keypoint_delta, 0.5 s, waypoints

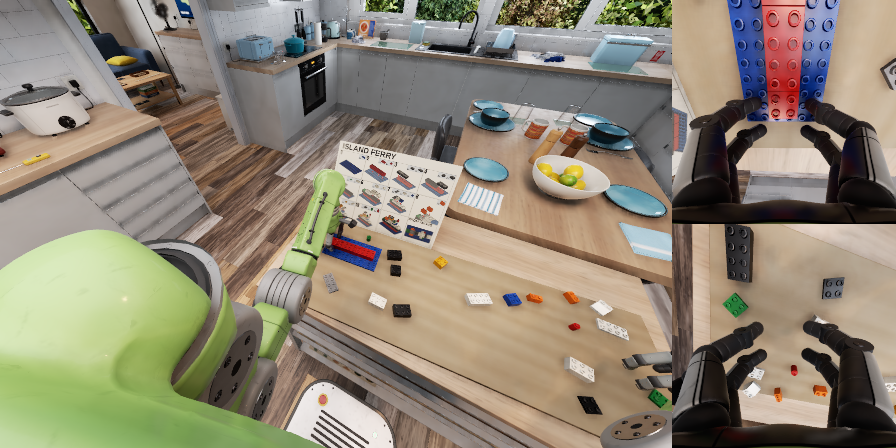R 666 567 72, 0 100 0, -100 0 10, 43, tips 18 -30 147, 18 29 147, -18 29 147, -18 -30 147. L -21 639 489, 0 100 0, -42 0 -91, 47, tips 18 30 147, 18 -33 146, -18 -29 146, -18 29 147. Base. Camera 675, 0 75 66, 100 0 0

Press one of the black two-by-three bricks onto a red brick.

R500500500t500500500i500500500m500500500r500500500 L501485498502499505498499497t501500500i500501500m500500500r500500500 B500500500
